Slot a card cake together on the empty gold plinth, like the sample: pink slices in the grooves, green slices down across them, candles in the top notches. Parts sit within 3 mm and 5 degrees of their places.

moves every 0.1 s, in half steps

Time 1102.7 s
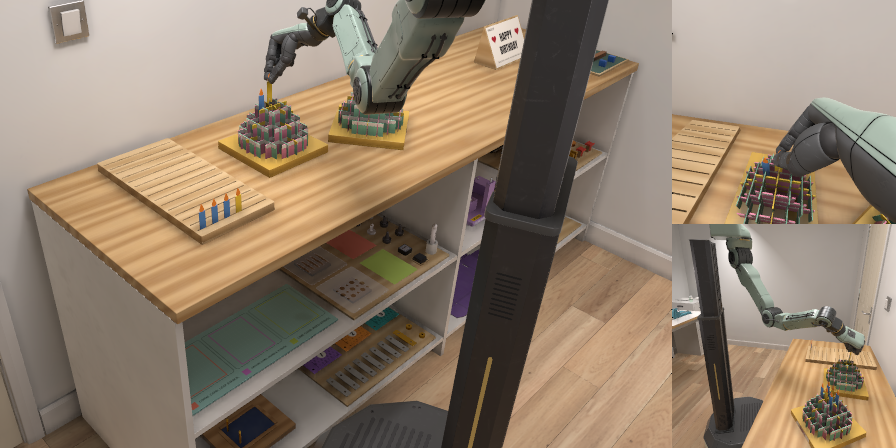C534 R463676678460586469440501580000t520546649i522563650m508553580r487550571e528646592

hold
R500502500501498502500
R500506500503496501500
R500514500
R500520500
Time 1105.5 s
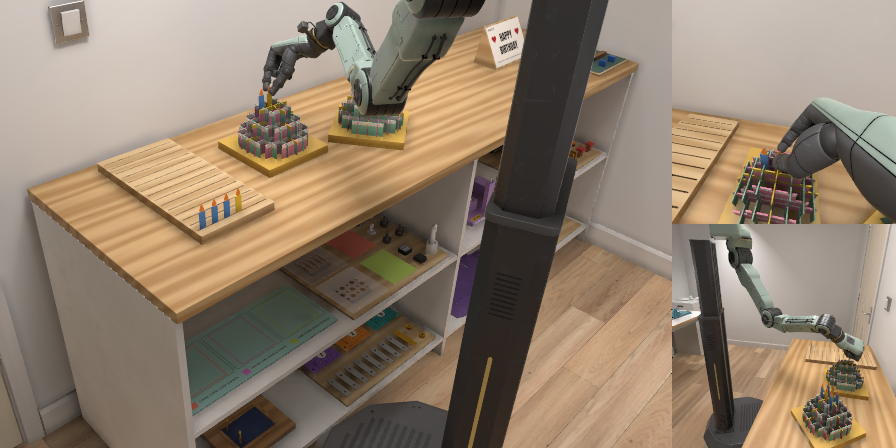C534 R463684678460586469439500579000t519543649i521569651m508551588r487548579e529647592

R500498500m500501502r500500501
R500480500
R498458494
R497452471
R493458444
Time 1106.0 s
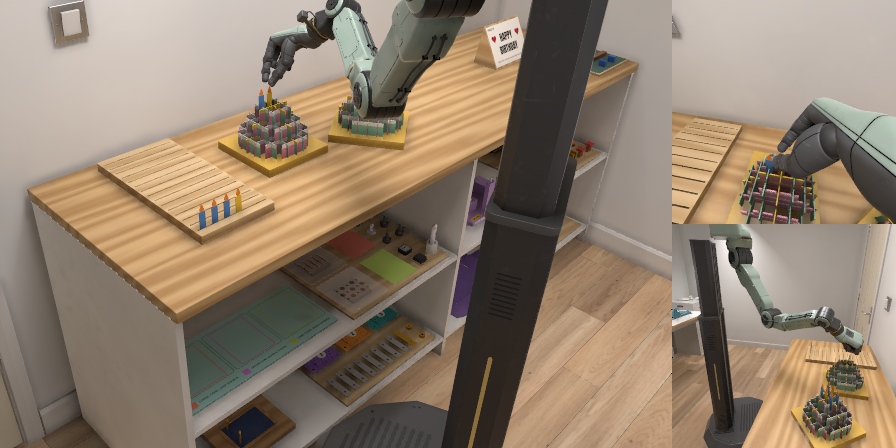C534 R463675674460586469439500579000t519543649i521569651m508552589r487548580e528648590

R488482419500502500500
R484506402
R484522395498502501500
R484524398
R485526396498502501500
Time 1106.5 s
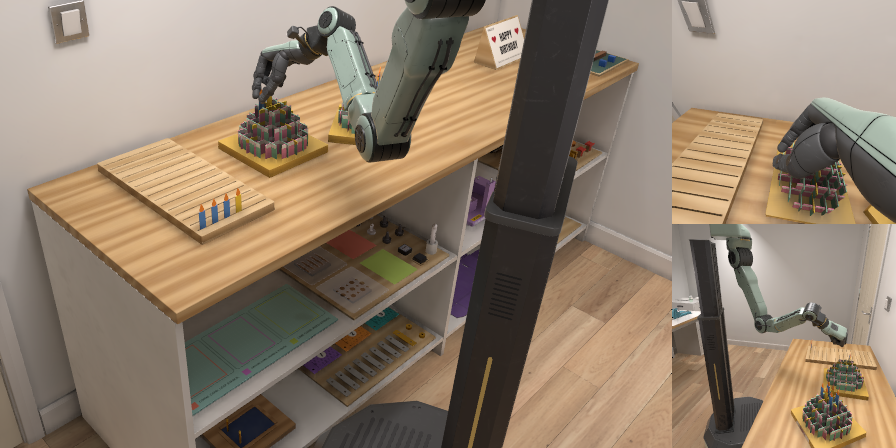C534 R459678647459586471441499581000t519543649i521569651m508552589r487548580e530662569

R485526396
R484524398
R484524398500502500500
R485524396
R486524398497502499500
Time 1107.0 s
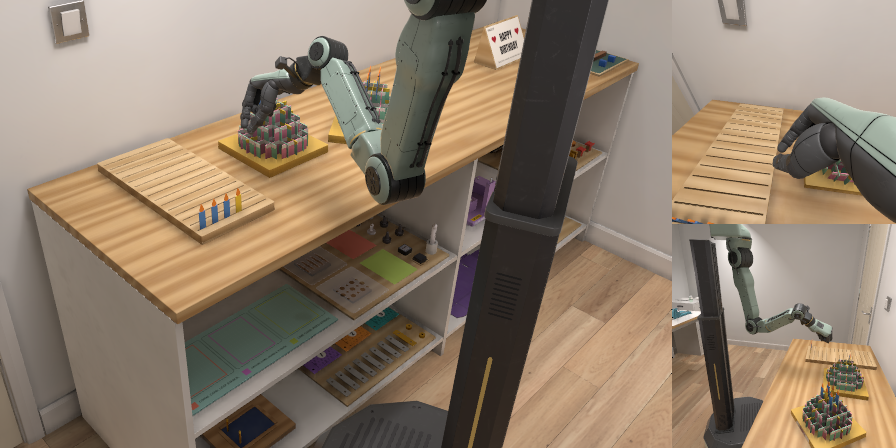C534 R455684619458587473443499582000t519543649i521569651m508552589r487548580e535671544

R485524399497502499500
R485524399500502500500
R486526401
R487530402498502501500
R489538416498502501500
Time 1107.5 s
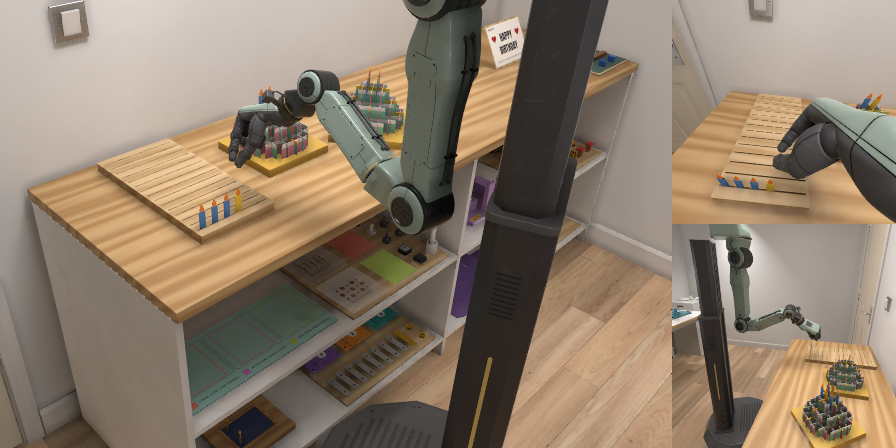C534 R451692591458587473445499584000t519543649i521569651m508552589r487548580e547673523

R491542436
R495540465
R498536487
R499520498
R498506501
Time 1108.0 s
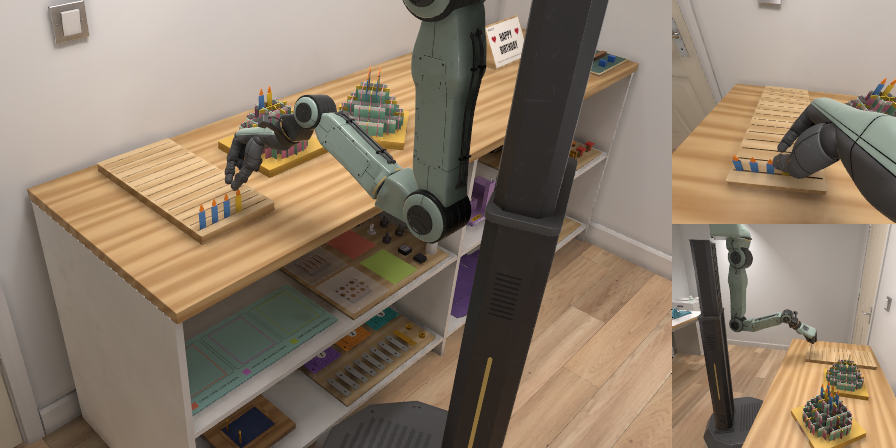C534 R450700585458586473445499584000t519543649i521569651m508552589r487548580e553672517

hold
hold
R495510496
R492520491
R489528488
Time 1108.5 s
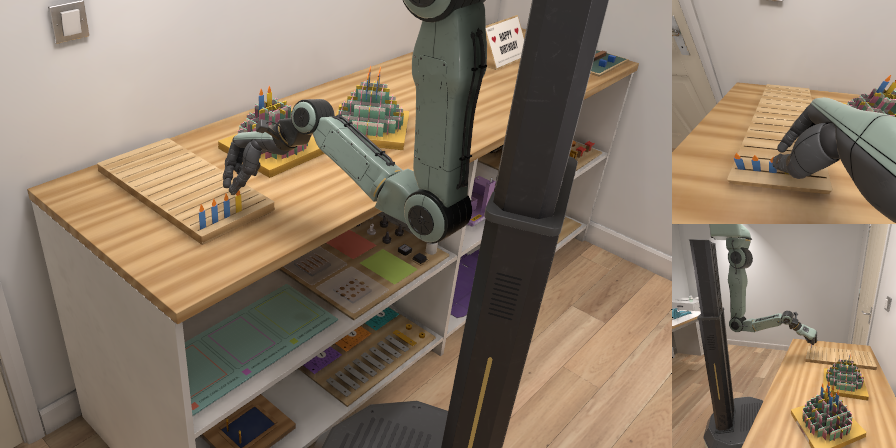C534 R449703583458586473445499584000t519543649i521569651m508552589r487548580e554672517

R489530488
R492524491
R493518493
hold
R500502500
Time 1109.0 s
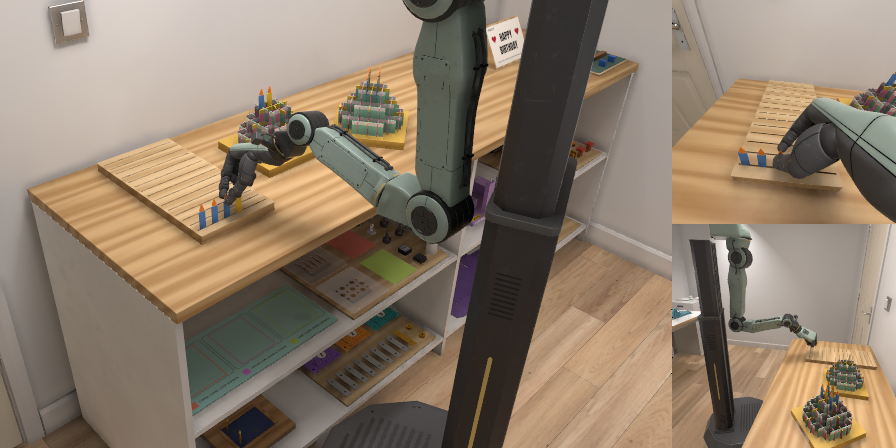C534 R447708581458586473445499584000t519543649i521569651m508552589r487548580e555672517

hold
Rt500505500i501495500
Rt500506500i501493500
Rt500506499
Ri500495499
R500496500t500506498i501493498m500500497r500500497
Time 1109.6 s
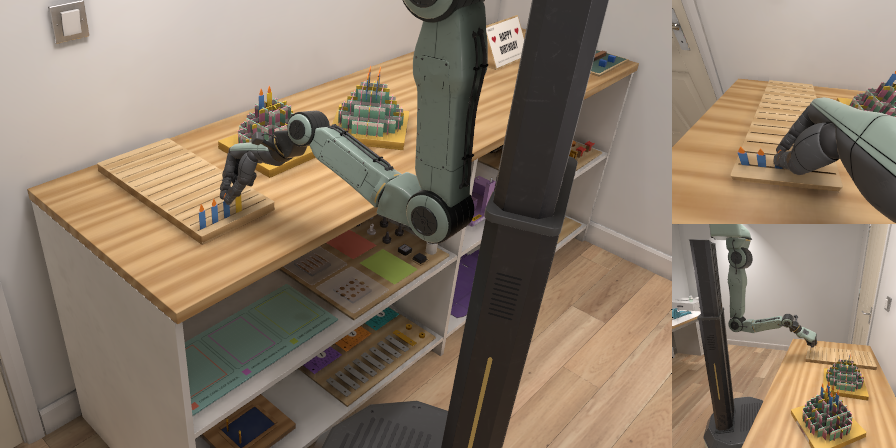C534 R447708582458586473445499584000t519547649i522565651m508552589r487548580e555672517

R500488500m500500496r500500496
R500476500t501507498
R500466500m500500496r500500496
R500462500m500500496
R500460500m500500496r500500497
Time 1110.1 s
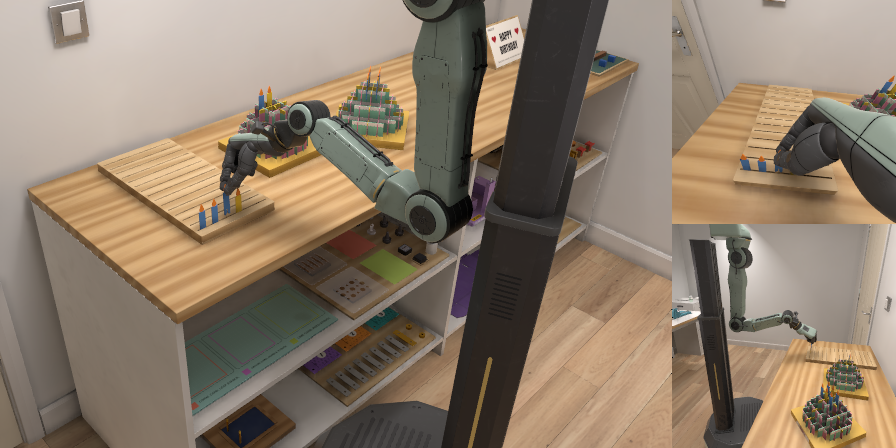C534 R447701581457586473445499584000t519547649i522564651m508552583r487548574e554672517

R500468500r500501498
hold
hold
Rm500501499r500501499
hold
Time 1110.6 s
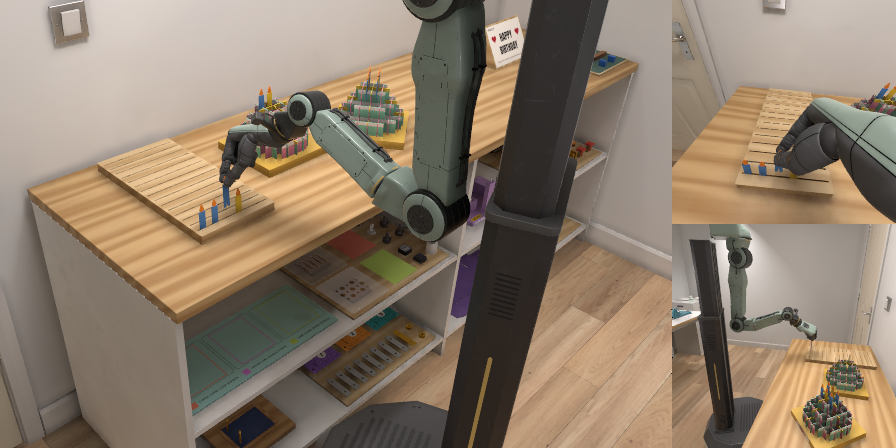C534 R447697581458586473445499584000t519547649i522564651m508553580r487550572e553672518

R500488500
R500468500
R502450511
R506440530
R511444555
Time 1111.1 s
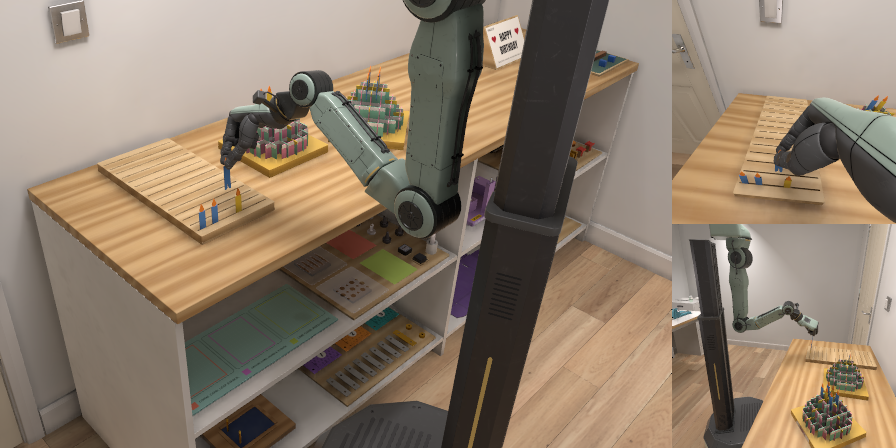C534 R448686586457586473445499584000t519547649i522564651m508553580r487550571e549673521

R515456579
R520466593500498500500
R522474596
R522476596500498500500
R521476595
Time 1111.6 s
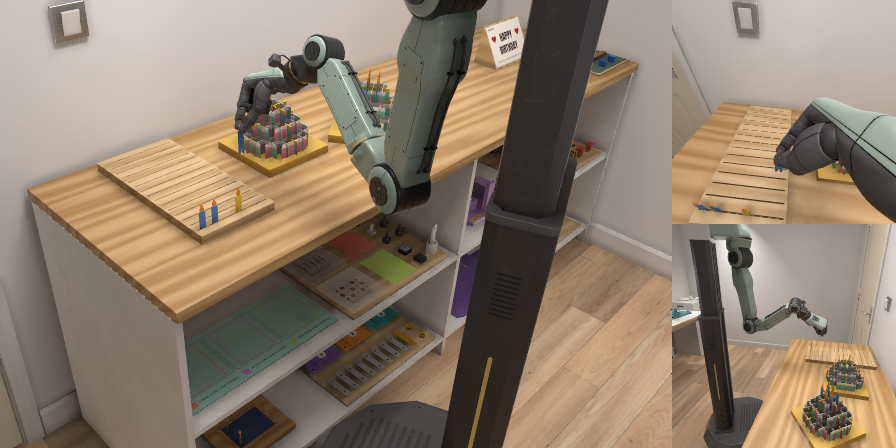C534 R453677612457586472444499583000t519547649i522564651m508553580r487550571e537672538

R519474596
R519476596502498499500
R521476595
R521476595
R522474596501500502500
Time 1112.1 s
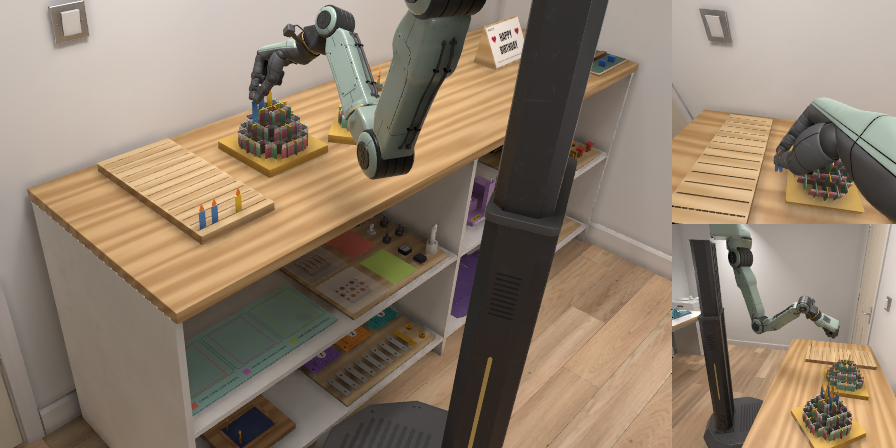C534 R459670638458586471442499582000t519547649i522564651m508553580r487550571e531666560

R522474596
R522476596500498500500
R521476595
R519476596503500501500
R519476596503500501500
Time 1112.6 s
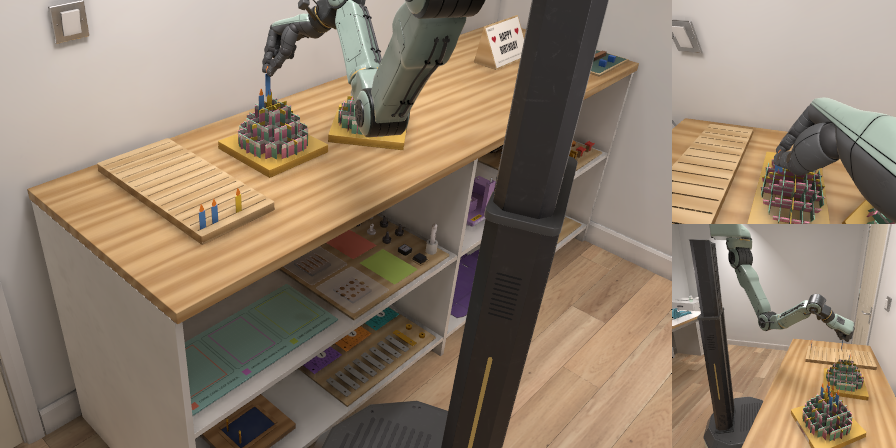C534 R464664665458586470441499581000t519547649i522564651m508553580r487550571e530654582

R521486595
R521500592503500501500
R517526571
R506554534
R501564504
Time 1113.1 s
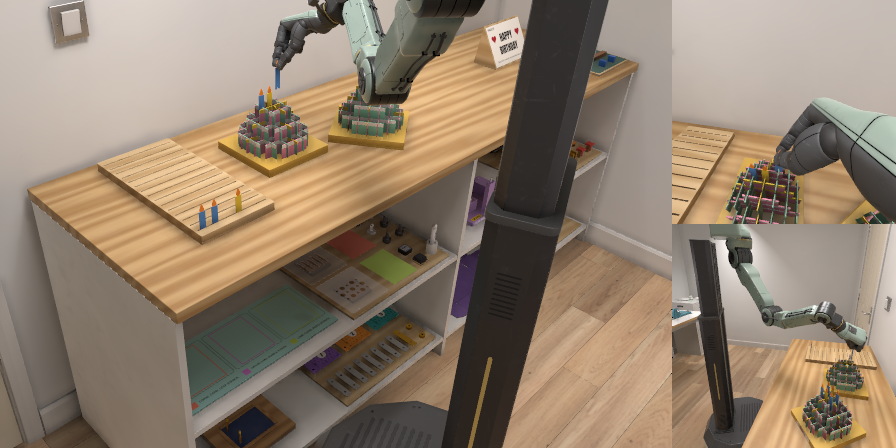C534 R468670683458586470440498580000t519547649i522564651m508553580r487550571e531643597

R498550494
R498530497
hold
R500504500500500500500
hold
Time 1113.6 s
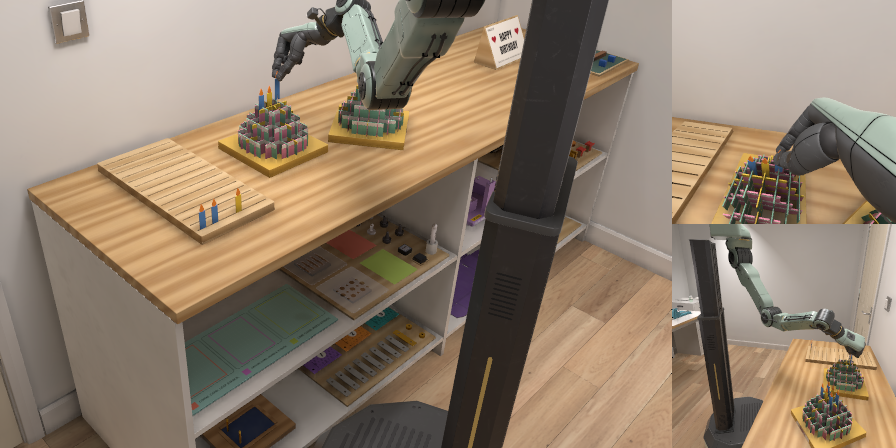C534 R468676683458586471440498580000t519547649i522564651m508553580r487550571e531644595

hold
R500502500
R500506500
R500512500
R500520500
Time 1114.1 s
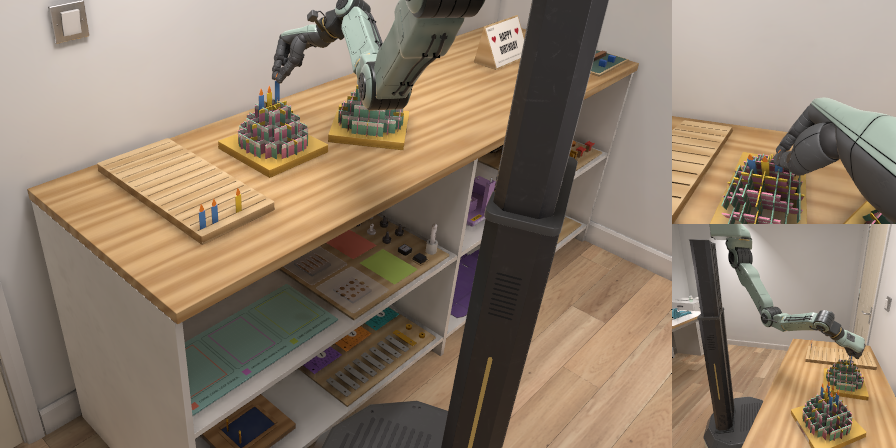C534 R468678683458586471440498580000t519547649i522564651m508553580r487550571e531645594

R499524498
R501524497
R502522499
R500518500
R500510500
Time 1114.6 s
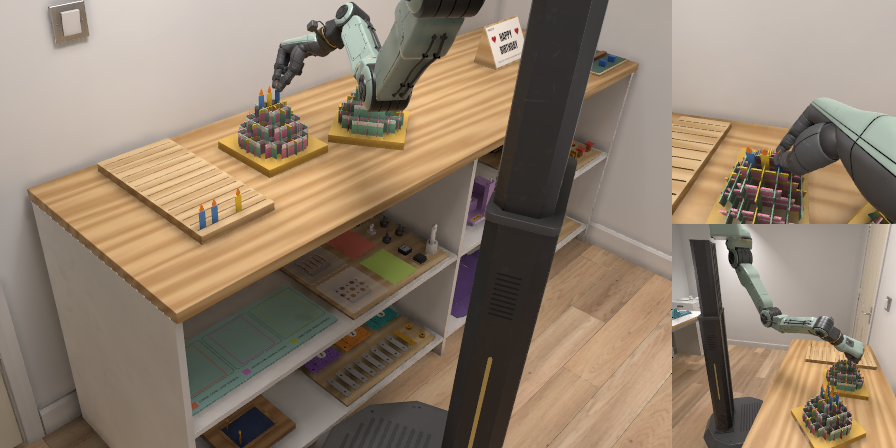C534 R468683683458586471440498580000t519547649i522564651m508553580r487550571e531645594

hold
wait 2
Rt501503499i501497499
Rt501500500i500499500
Rt500499500i500501500
hold
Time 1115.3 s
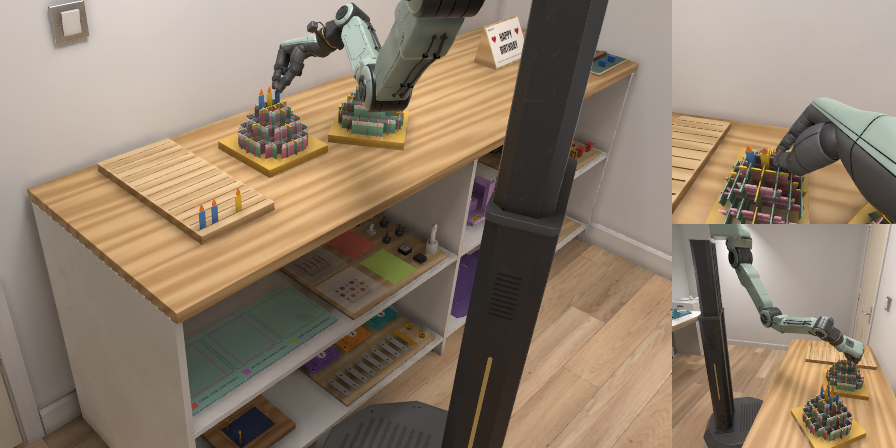C534 R468684683458586471440498580000t520546649i522565651m508553580r487550571e531645594

Rt500499500i500501500
Rt500499500i500501500
Rt500495500i499505500
Rt500496500i499504500
Rt500498500m500499504r500499503
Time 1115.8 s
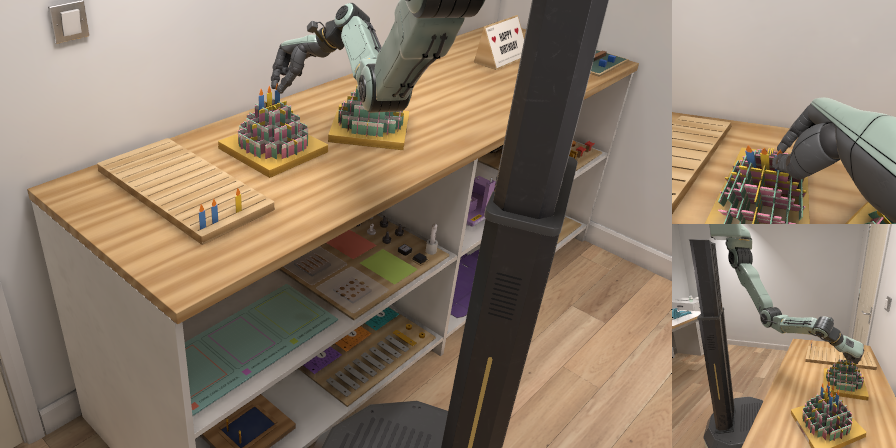C534 R468684683458586471440498580000t519542649i521569651m508553580r487550571e531645594

Rt500501500m500499506r500499505
Rm500499506r500499506
Ri500500499m500500505r500499505
hold
Rm500500503r500500502
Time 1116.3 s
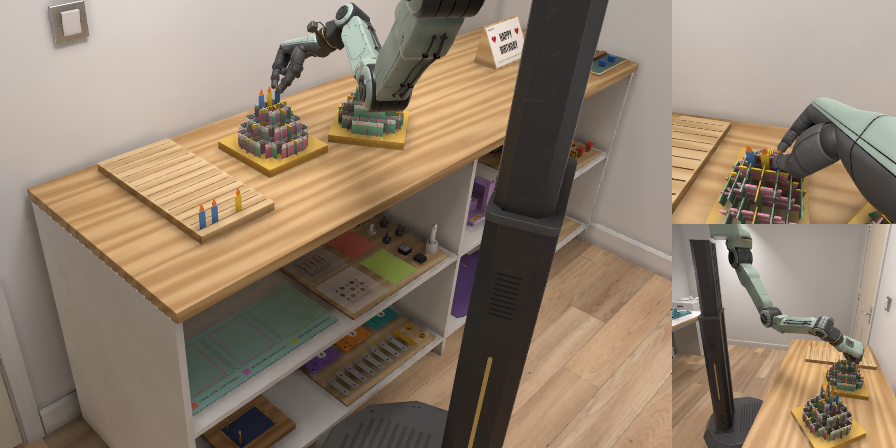C534 R468684683458586471440498580000t520543649i522569650m508552588r487548579e531645594

Rr500500501
R500488500m500500501
R500466500
R497452485
R491452458
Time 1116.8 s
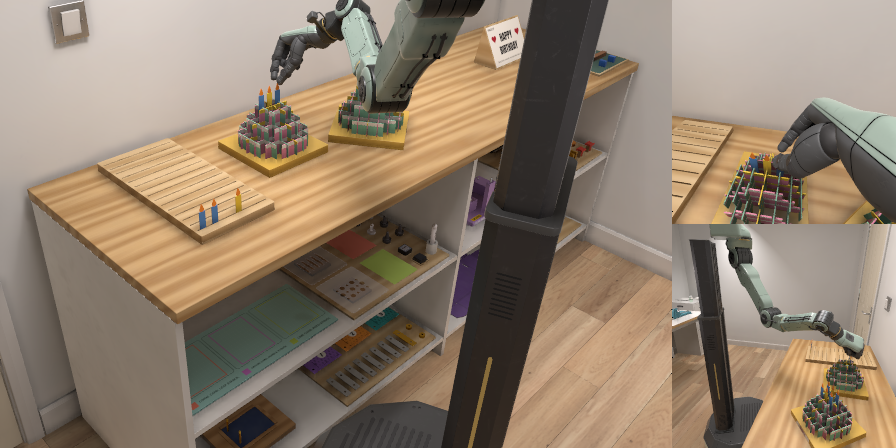C534 R468676680458586471441498580000t520543649i521569650m508552589r487548579e531646593

R482470430
R477494409500500500500
R475512399
R474520397497500499500
R475522399497502499500
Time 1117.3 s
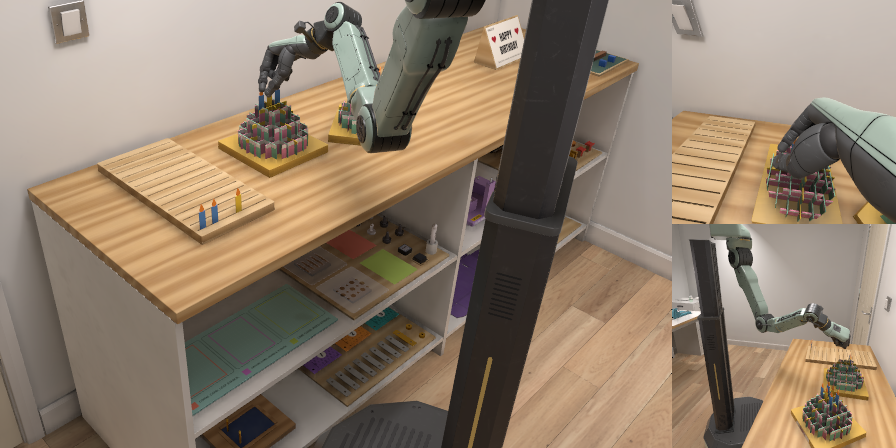C534 R462676655458586472442498581000t520543649i521569650m508552589r487548579e531659574

R475522399
R476522398
R476522398
R475522399499502498500
R476520400
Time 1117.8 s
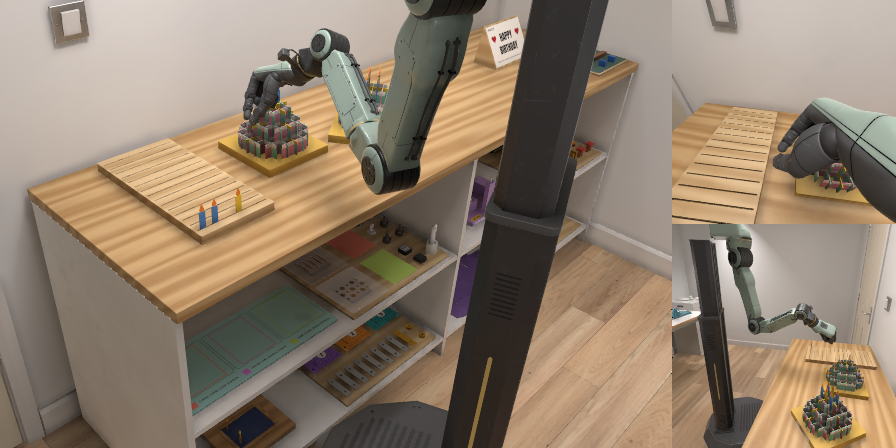C534 R455682627458587473443498582000t520543649i521569650m508552589r487548579e533669551

R476520400
R476522400498500501500
R476520400
R477520399500502500500
R477522399
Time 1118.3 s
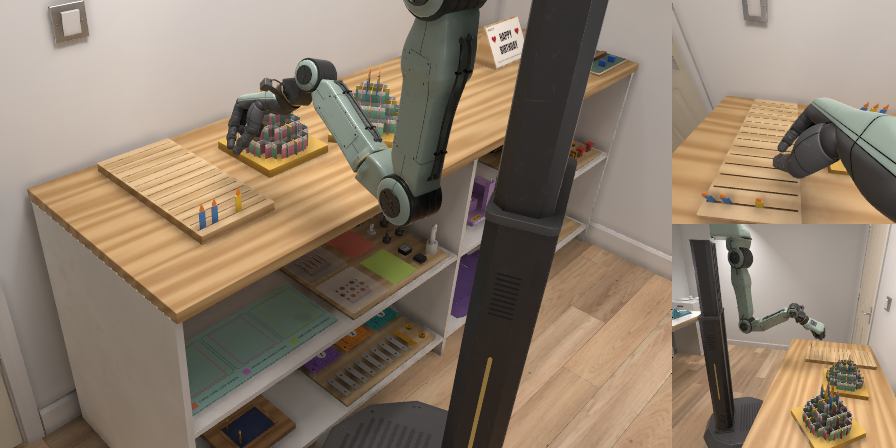C534 R449688599458587474445498583000t520543649i521569650m508552589r487548579e542673530

R476524400
R477530409497500499500
R483540425
R488542450498500501500
R494540477
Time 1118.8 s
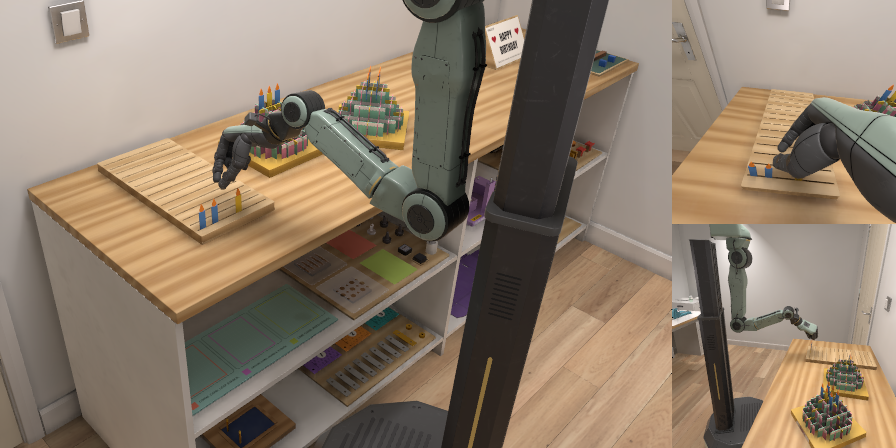C534 R444698579458587473445499584000t520543649i521569650m508552589r487548579e553672519

R498528494
hold
hold
hold
R497510495
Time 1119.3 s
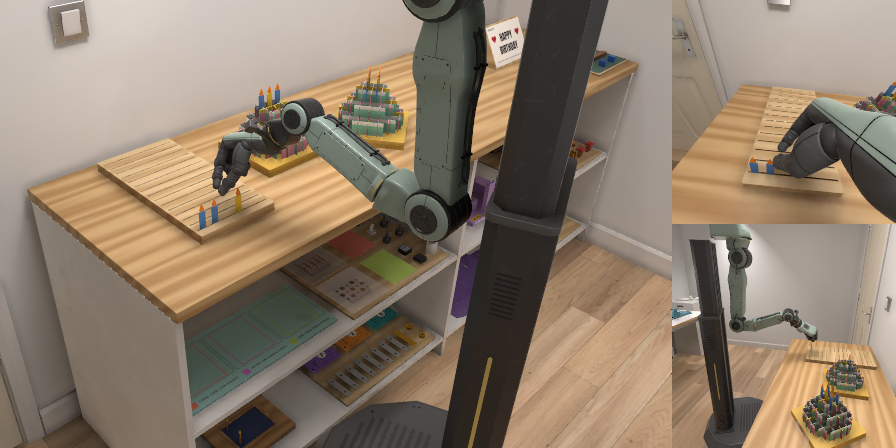C534 R444700578457586473445499584000t520543649i521569650m508552589r487548579e554672518

R492522491
R488528489
R488530489
R492526491
R496518493
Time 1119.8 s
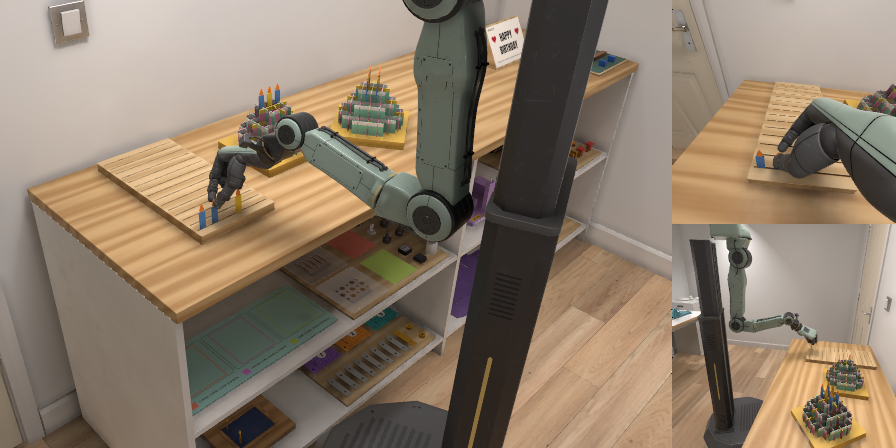C534 R441708576458586473445499584000t520543649i521569650m508552589r487548579e555672518

R497508495
hold
hold
Rt500503499i500499500
Rt500506499i501496500
Rt500506500
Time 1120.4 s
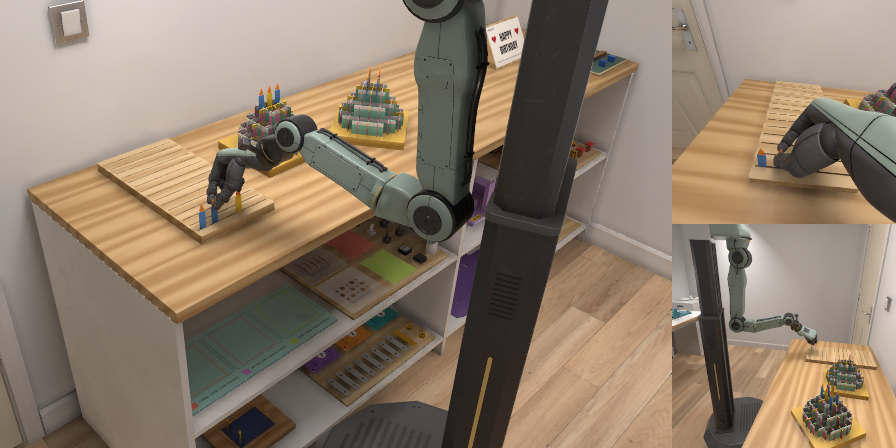C534 R441708575458586473445499584000t520547648i522568650m508552589r487548579e555672518

Ri501496500
Rt500499500i500498500
R500492500t500502499i500496499m500500499r500500499
R500482500t500504498i500495498m500500496r500500496
R500472500t501506498
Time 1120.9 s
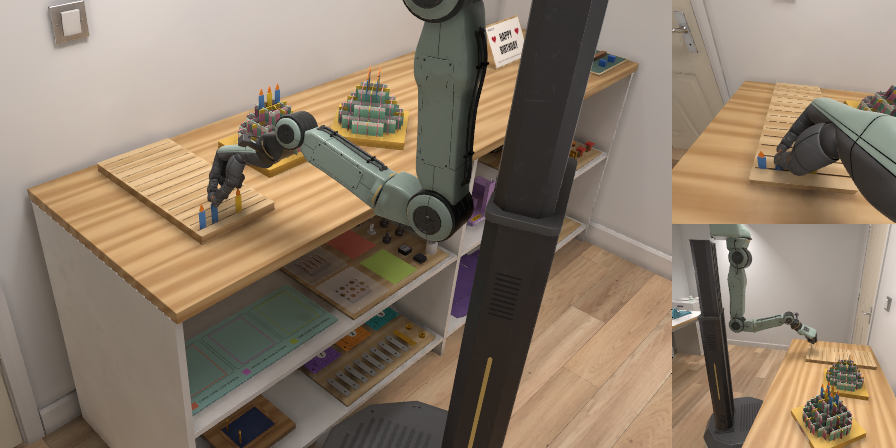C534 R441706575458586473445499584000t519548649i522565650m508552587r487548577e555672518

R500464500m500500496r500500496
R500458500499500498500m500500496r500500497
R500460500m500500496r500501497
R500476500i501495499m500500496r500501497
R500494500500500500500
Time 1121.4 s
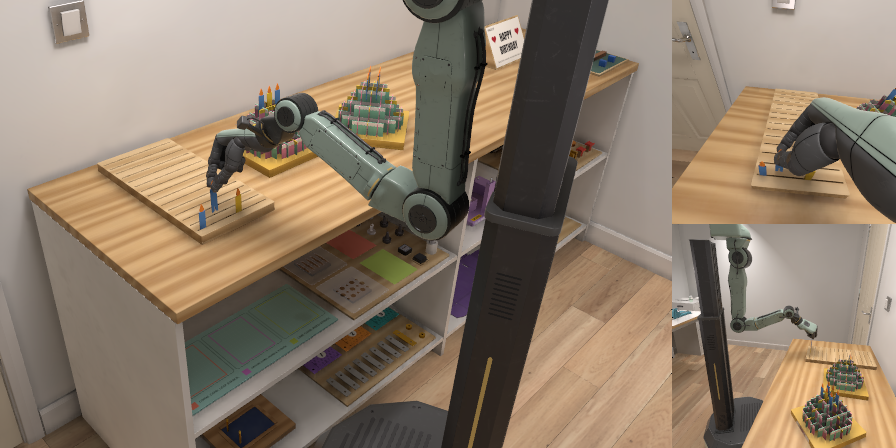C534 R441697575458587473445500584000t520548648i522565650m508552581r487549572e553672520

hold
hold
R502484511
R505468525
R511462548501498502500
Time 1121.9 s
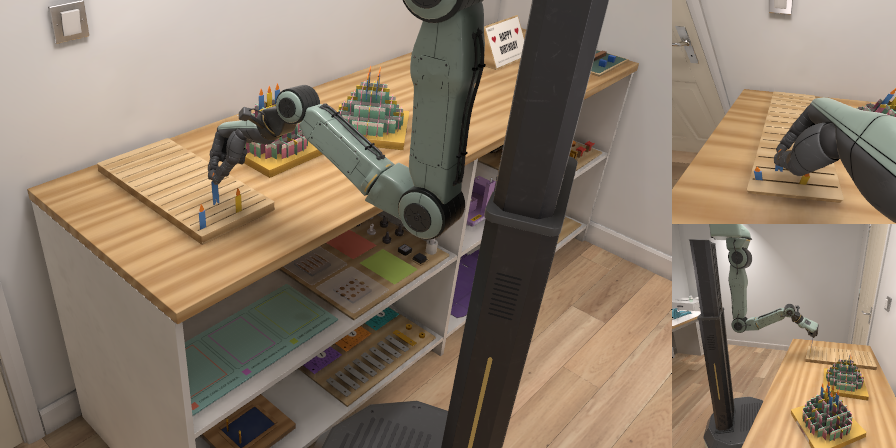C534 R442693579458587473445499584000t520548648i522565650m508552580r487549572e551672521

R517464568
R521466585500498500500
R524470592500498500500
R524474595501498502500
R524476595501498502500
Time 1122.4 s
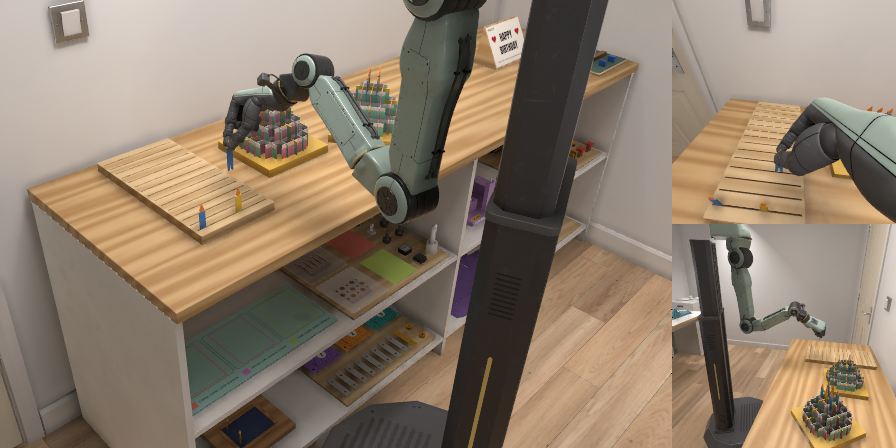C534 R448684603457586472443498582000t520548648i522565650m508552580r487549572e540673531

R525476594501498502500
R525474594
R524474592502498499500
R522476594503496501500
R524476595
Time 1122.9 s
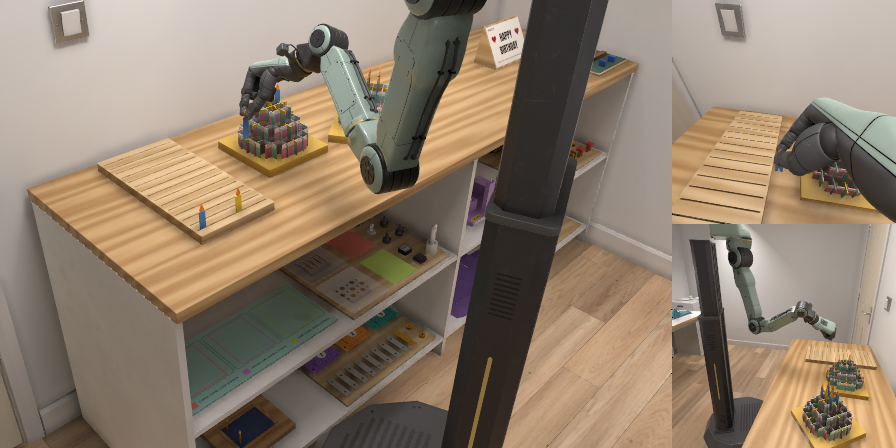C534 R454677630457586471441497580000t520548648i522565650m508552580r487549572e533669551

R525474594501498502500
R524474592
R524476592
R525478594501498502500
R524482592
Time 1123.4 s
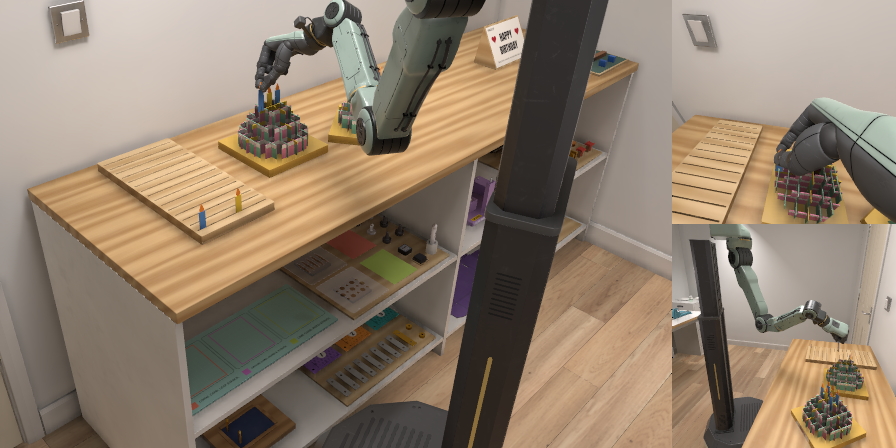C534 R461671656456585470439496579000t520548648i522565650m508552580r487549572e530660573

R521498580503500501500
R516514562503500501500
R508524533
R502528511
R500520500
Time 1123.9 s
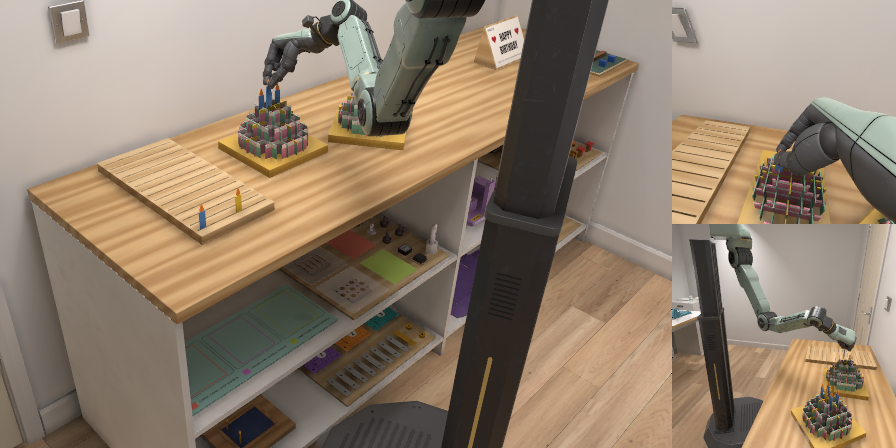C534 R464675667456585470438495579000t520548648i522565650m508552580r487549572e531654583

hold
hold
R499502498
R497506499499500498500
R497514499
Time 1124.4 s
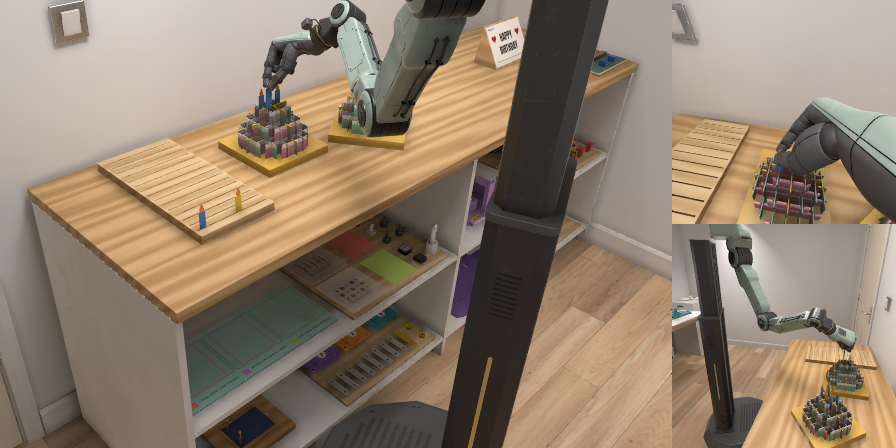C534 R464677667456585471439496579000t520548648i522565650m508552580r487549572e531654582

R499520498
R502524499
R500522500
R500520500
R500518500
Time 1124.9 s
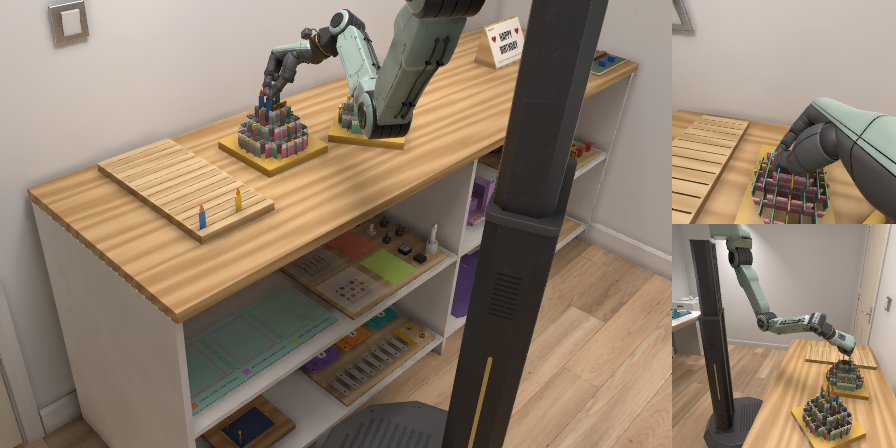C534 R464683667456585470439496579000t520548648i522565650m508552580r487549572e531655581

R500512500
hold
hold
hold
Rt500502499i500498499
Rt501500500i500499500
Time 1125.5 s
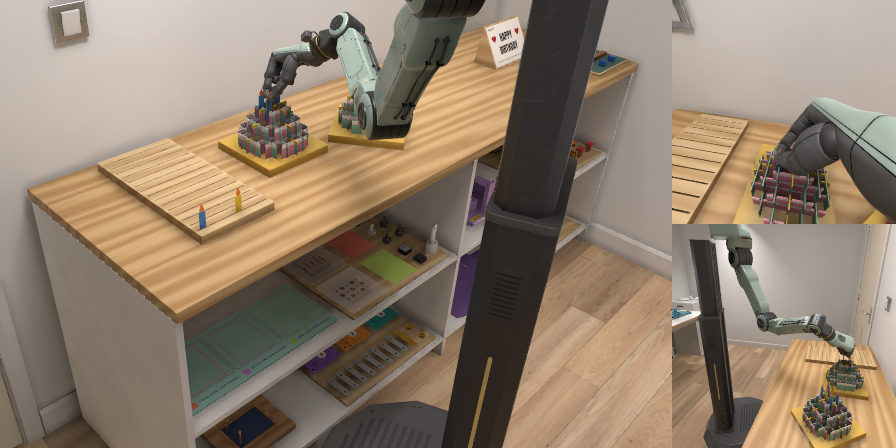C534 R464684667456585471439496579000t520548648i522565650m508552580r487549572e531655581

Rt500499500i500501500
Ri500501500
Rt500499500i500501500
Rt500499500i500502500
Rt500498500i500503500
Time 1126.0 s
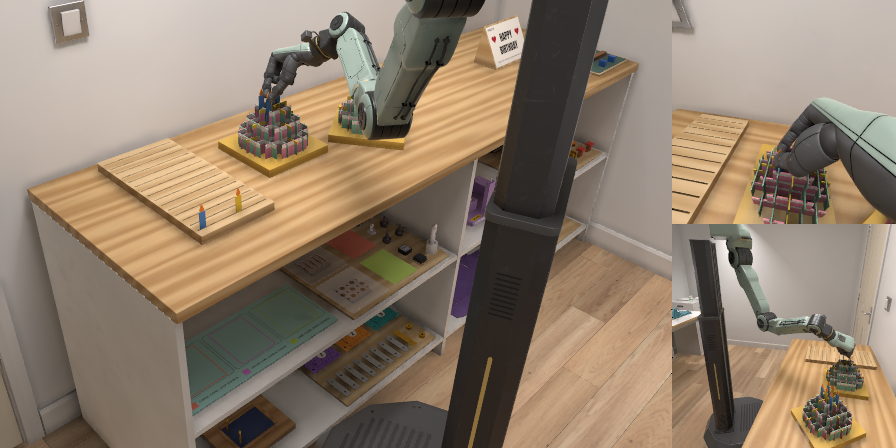C534 R464684667456585471439496579000t520546649i522567650m508552580r487549572e531655581

Rm500500501r500500501
Rt500498500m500499504r500499504
Ri499501500m500500506r500499506
Rm500500506r500499506
Rm500501504r500500504
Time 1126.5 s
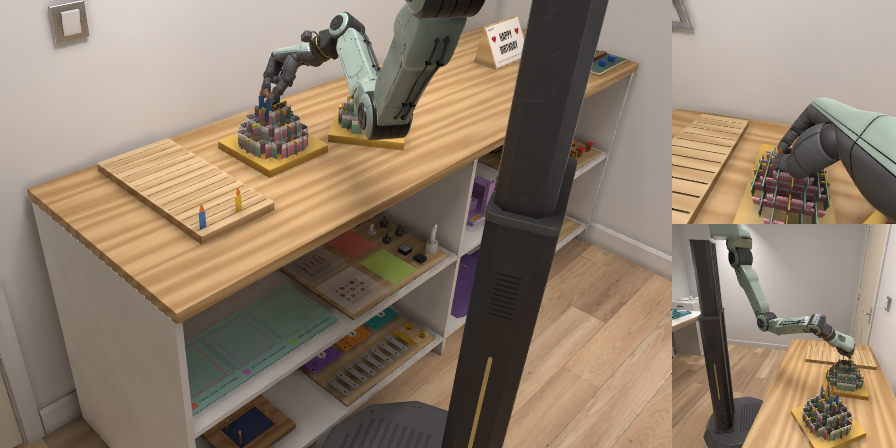C534 R464684667456585471439496579000t519544649i521569650m508552587r487548578e531655581

Rm500500503
Rr500500501
Rm500500502r500500501
R500488500
R500470500
R498456487
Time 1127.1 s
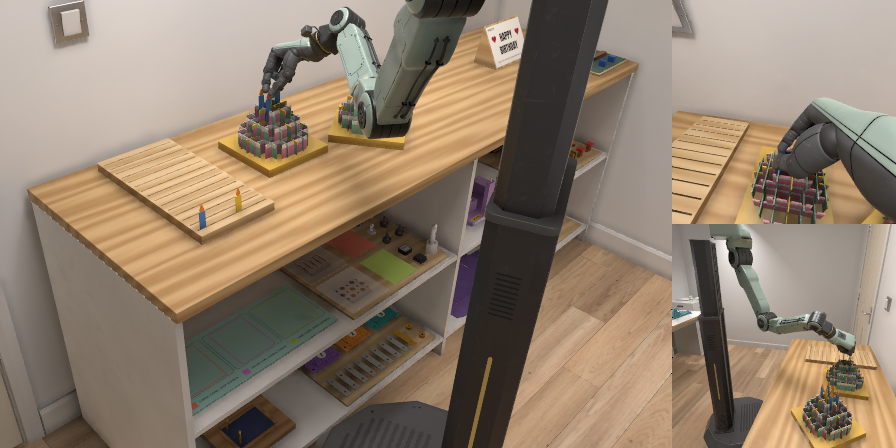C534 R464679667456585471439496579000t519544649i521569650m508552590r487548580e531655582

R496454462
R492470435501502497500
R490498415
R490518403499502498500
R489524401497502499500
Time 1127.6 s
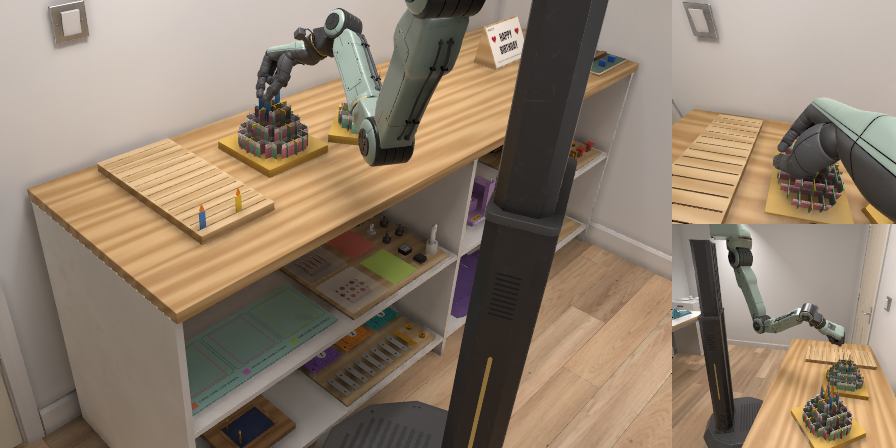C534 R462677646457586472441496580000t519544649i521569650m508552590r487548580e532663567

R488526404497502499500
R489528406
R491528405499502498500
R490528403499504498500
R490526403
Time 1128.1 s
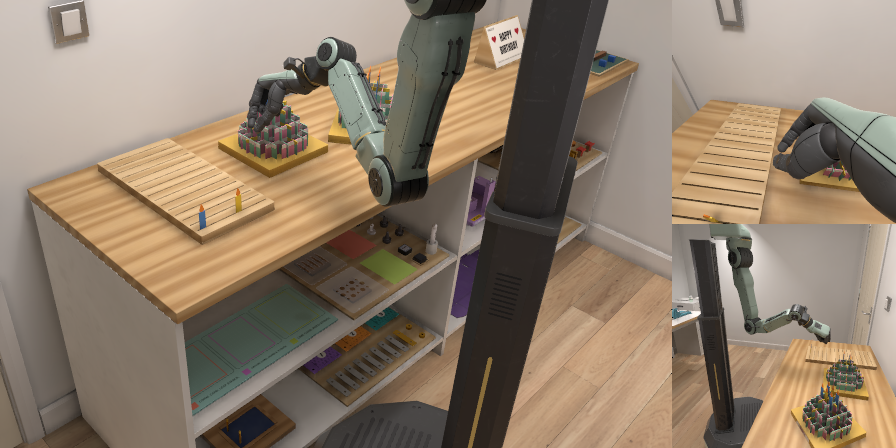C534 R459684620457586473443497582000t519544649i521569650m508552590r487548580e537671543

R489526406497502499500
R489528406
R489532406499502498500
R491536416
R493542432
